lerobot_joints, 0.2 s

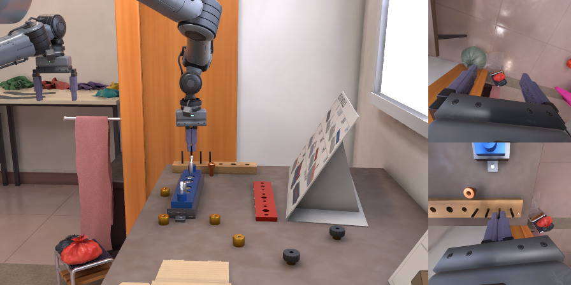R joints 45 55 -65 65 -68 -16 87, 462 -485 81, 0 0 -100, -6 100 0, 5. L joints 26 -13 -43 86 21 -115 24, 457 -76 249, 0 0 -100, 0 100 0, 94. Torso joints 559. Base. Camera -973 -479 466, 97 -5 -25, -5 -100 0
{"right_j1.pos": 45.2, "right_j2.pos": 55.4, "right_j3.pos": -64.8, "right_j4.pos": 64.9, "right_j5.pos": -67.5, "right_j6.pos": -15.6, "right_j7.pos": 87.3, "right_grip.pos": 5, "left_j1.pos": 26.3, "left_j2.pos": -12.8, "left_j3.pos": -42.8, "left_j4.pos": 86.0, "left_j5.pos": 21.3, "left_j6.pos": -115.3, "left_j7.pos": 24.2, "left_grip.pos": 100, "t1.pos": 558.8, "forward.pos": 0.0, "left.pos": 0.0, "turn_left.pos": 0.0}

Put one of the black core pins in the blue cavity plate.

{"right_j1.pos": 44.6, "right_j2.pos": 60.0, "right_j3.pos": -63.2, "right_j4.pos": 73.1, "right_j5.pos": -70.4, "right_j6.pos": -15.9, "right_j7.pos": 90.2, "right_grip.pos": 0, "left_j1.pos": 26.3, "left_j2.pos": -12.8, "left_j3.pos": -42.8, "left_j4.pos": 86.0, "left_j5.pos": 21.3, "left_j6.pos": -115.3, "left_j7.pos": 24.2, "left_grip.pos": 100, "t1.pos": 558.8, "forward.pos": -0.1, "left.pos": 0.0, "turn_left.pos": 0.0}
